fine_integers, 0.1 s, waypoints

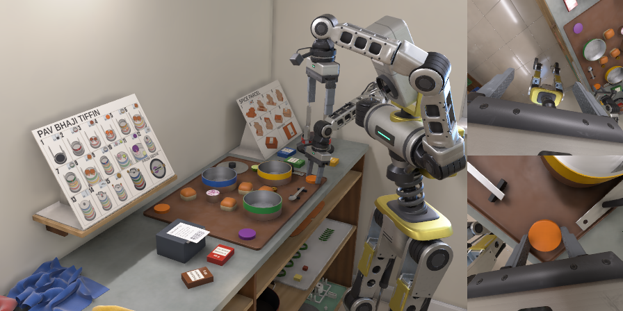R 164 -414 22, 15 3 -99, 20 -98 0, 57. L 389 109 508, 0 0 -100, 0 -100 0, 110. Base. Camera 957 1390 928, -23 -90 -38, -97 25 0
16386,-41446,2157,-31020,-3213,-2442,5709,38921,10949,50751,31411,20,12,11000,0,0,0

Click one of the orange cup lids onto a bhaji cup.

15899,-43356,10826,-31034,-3022,-2479,4709,38857,10942,50744,31409,19,12,11000,1,-1,4
